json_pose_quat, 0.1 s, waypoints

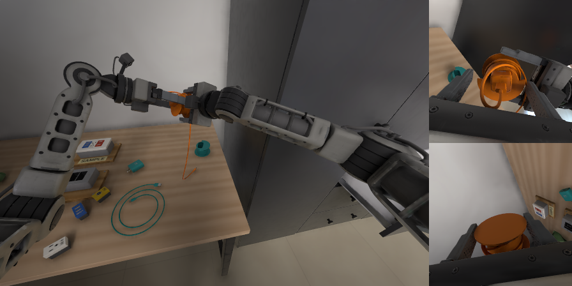R 583 94 419, 70 63 -33, -54 16 -83, 79. L 563 124 438, 47 -76 -45, -65 -65 40, 92. Base. Head 0 39. Camera 126 0 628, 78 0 -62, 0 -100 0
{"right": {"position": [0.583, 0.094, 0.419], "rotation": [0.570, -0.639, 0.507, -0.098], "gripper": 0.079}, "left": {"position": [0.563, 0.124, 0.438], "rotation": [0.353, 0.822, -0.229, 0.385], "gripper": 0.092}, "base": [0.000, 0.000, 0.000], "head": [0.000, 0.672]}

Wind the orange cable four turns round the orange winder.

{"right": {"position": [0.584, 0.095, 0.419], "rotation": [0.545, -0.663, 0.508, -0.074], "gripper": 0.069}, "left": {"position": [0.563, 0.123, 0.438], "rotation": [0.250, 0.743, -0.418, 0.459]}, "head": [0.002, 0.672]}
